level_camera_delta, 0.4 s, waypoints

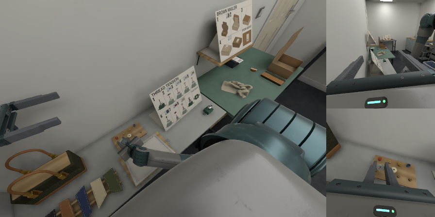R -253 762 325, -60 59 54, 67 0 75, 28. L -355 341 261, 86 7 50, 51 -12 -85, 128. Camera 832, 0 80 60, 100 0 0

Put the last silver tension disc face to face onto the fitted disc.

R647471549501548500472 L501500499500500500500
